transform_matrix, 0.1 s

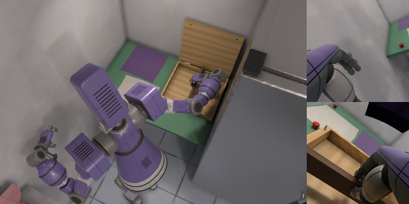R 45 -647 92, 13 3 -99, 94 32 13, 7, tips 15 37 124, 22 59 125, 6 59 125, -10 43 56. L 369 230 225, 22 -25 -94, -67 66 -34, 69, tips 15 -5 124, 23 -89 125, 6 -89 125, -10 -40 66. Base. Camera -451 247 1687, 34 -34 -88, -73 -68 -2
right matrix: -0.325 0.937 0.130 0.045 0.945 0.325 0.026 -0.647 -0.018 0.132 -0.991 0.092; gripper: 0.007; thumb: 0.015 0.037 0.124; index: 0.022 0.059 0.125; middle: 0.006 0.059 0.125; ring: -0.010 0.043 0.056
left matrix: -0.704 -0.674 0.224 0.369 -0.710 0.658 -0.251 0.230 0.022 -0.336 -0.942 0.225; gripper: 0.069; thumb: 0.015 -0.005 0.124; index: 0.023 -0.089 0.125; middle: 0.006 -0.089 0.125; ring: -0.010 -0.040 0.066
base: 0.000 0.000 0.000

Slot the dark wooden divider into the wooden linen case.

right matrix: -0.325 0.937 0.130 0.044 0.946 0.324 0.025 -0.645 -0.018 0.131 -0.991 0.083; gripper: 0.000; thumb: 0.021 0.081 0.096; index: 0.019 0.034 0.113; middle: 0.005 0.035 0.111; ring: -0.010 0.043 0.055
left matrix: -0.704 -0.674 0.224 0.368 -0.710 0.658 -0.252 0.231 0.023 -0.336 -0.941 0.225; thumb: 0.015 -0.004 0.124; index: 0.023 -0.088 0.125; middle: 0.006 -0.089 0.126; ring: -0.010 -0.041 0.066
